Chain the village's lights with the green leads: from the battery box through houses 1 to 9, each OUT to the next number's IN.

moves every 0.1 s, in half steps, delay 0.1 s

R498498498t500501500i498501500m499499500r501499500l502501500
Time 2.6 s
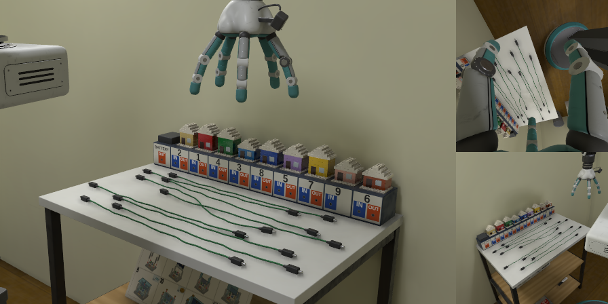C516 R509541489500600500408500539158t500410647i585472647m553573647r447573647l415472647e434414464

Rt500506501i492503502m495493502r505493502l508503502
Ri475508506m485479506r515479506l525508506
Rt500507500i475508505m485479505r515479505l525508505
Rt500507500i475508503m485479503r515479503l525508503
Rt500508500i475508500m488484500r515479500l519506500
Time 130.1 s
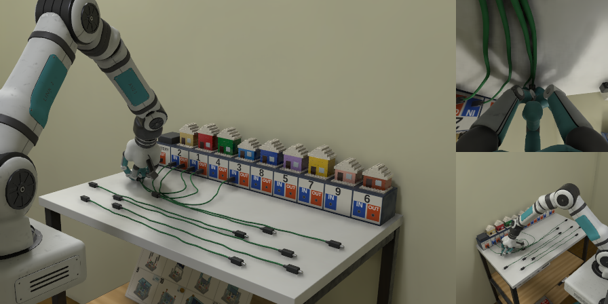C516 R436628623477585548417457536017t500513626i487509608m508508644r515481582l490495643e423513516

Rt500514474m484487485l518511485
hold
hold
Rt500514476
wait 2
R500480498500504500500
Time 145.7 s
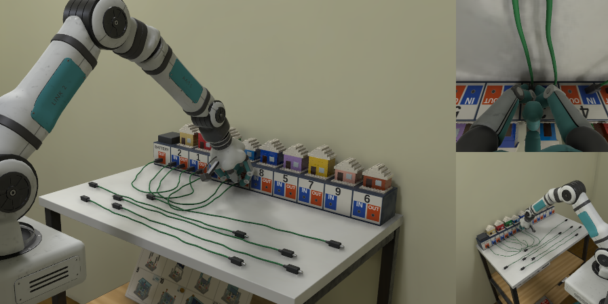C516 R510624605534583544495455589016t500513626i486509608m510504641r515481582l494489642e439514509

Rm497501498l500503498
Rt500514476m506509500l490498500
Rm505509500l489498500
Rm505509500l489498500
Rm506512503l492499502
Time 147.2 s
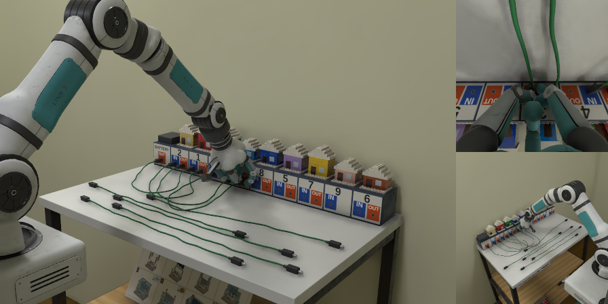C516 R510624605534583544495455589020t500513626i486509608m516502640r515481582l482487644e439514510

R483502478496500502500t500514476m500517504l500502500
R483502478t500514477m498519506
R490502485m497516506
Rt500514475m497507504
Rm500496503
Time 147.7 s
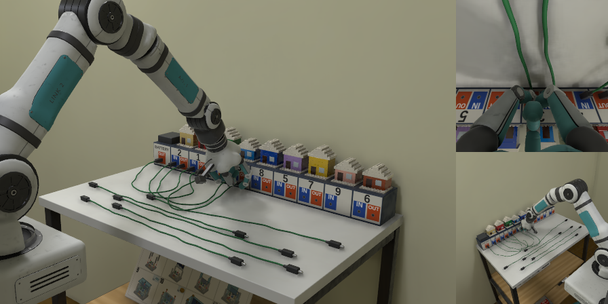C516 R506625601532585542496457590027t500514626i487509608m513522644r515481582l482489644e437512507

Rt500514474m502488501
Rm499487500l500505503
Rt500514476m497491500
Rm497500500l501504502
Rm498504500
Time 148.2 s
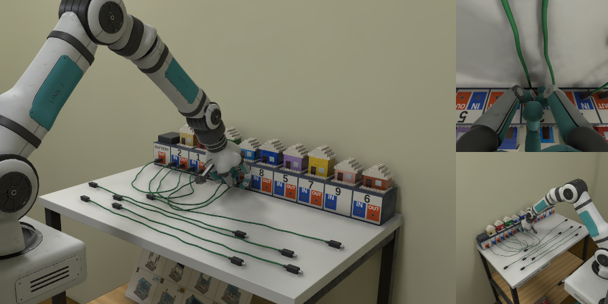C516 R506625601532585542496457590020t500514626i486509608m512510646r515481582l482493646e437512508

hold
Rt500514474
hold
hold
Rt500514476
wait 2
Rm493490497l512504497
Rt500514474
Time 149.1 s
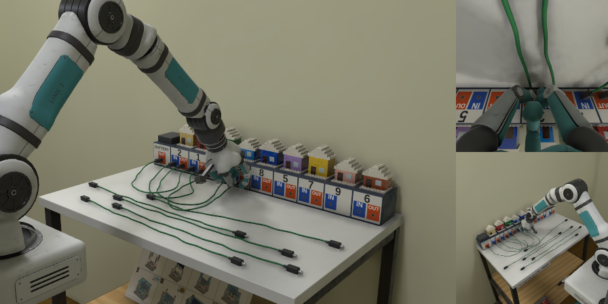C516 R506625601533585542496457590021t500514626i486509608m510514646r515481582l483494646e437512508

Rm492489497l513504497
Rm492490495l513505495
Rt500514476m490489494l513507494
Rm487488491l515510490
Rm484487488l518513486
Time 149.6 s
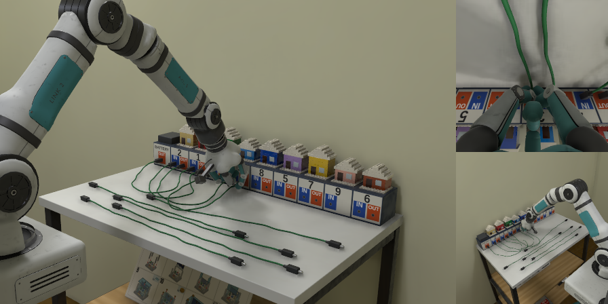C516 R506625601533585542496457590015t500514625i486509608m507505646r515481582l493495647e437512507

Rm481487485l518515485
Rt500514475m480488485l517516485
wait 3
R504494502
R508492503
R511490509
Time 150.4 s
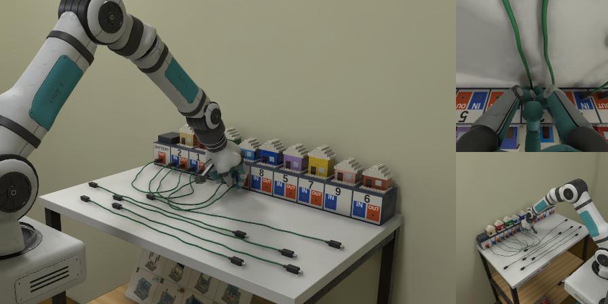C516 R506625601532585541496457590015t500514626i486509608m506505647r515481582l493496647e438512508

R514492513
R514492516t500514474m492497494l507507493
R516492518m489499494l507511492
R516492518t500514476m483502493l507517491
R518494518m480500490l510520488
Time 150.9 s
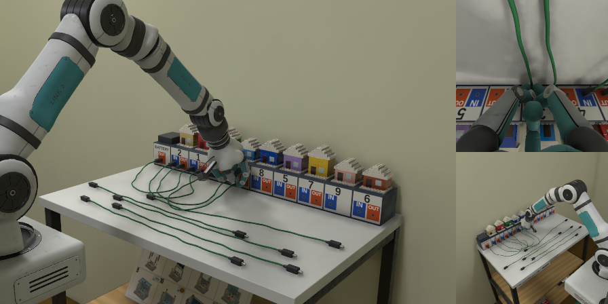C516 R508624603532585541496458591016t500514625i486509608m510500644r515481582l496490644e438513509

R516494518m479498490l513520487
R512494513m477494488l513520487
R505494507
R502494500
R497496494
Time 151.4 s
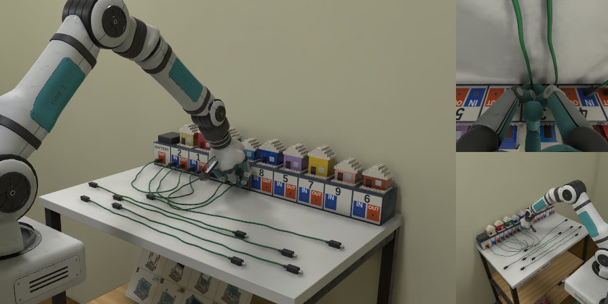C516 R509624603532585541496458591016t500514626i486509608m510500643r515481582l496492644e439514509

R495496493
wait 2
R500492500
hold
Rt500514474m506507501l491497501
Rm507508501l490496501
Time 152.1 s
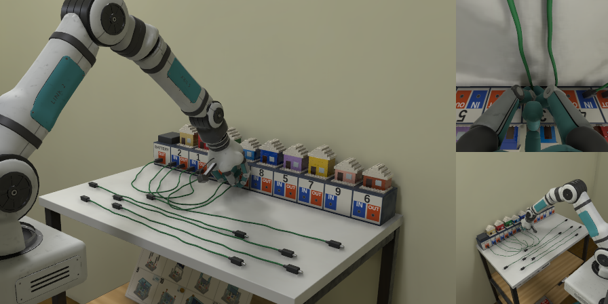C516 R508625602532585541496458590014t500514626i486509608m506504645r515481582l493497645e438513508

Rt500514476l490496500
Rm506509500l490497500
R500500498m502505500l493498501
Rm499502501l498500502
Rt500514474m497500501l501501502
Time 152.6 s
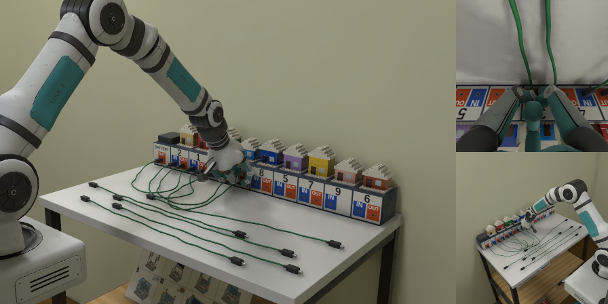C516 R508624602533585542496457590023t500514626i486509608m514515645r515481582l480492645e438513508

Rm496500501l502502501
Rm498500500
Rt500514476l501501500
hold
hold
R490486485
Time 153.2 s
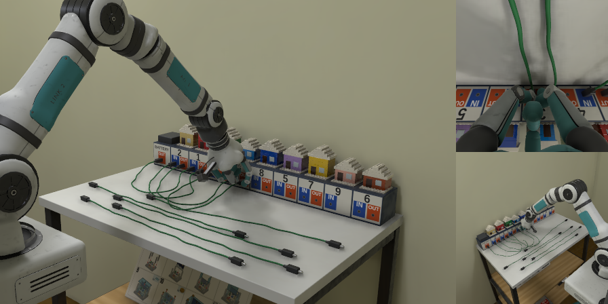C516 R508624602533585542496457590021t500514626i486509608m510515646r515481582l482494647e438513508

R476474471500498500500t500514474
R466468464500490500500
R460476466500480500500
R463486474500474500500t500514476
R464494482500470500500
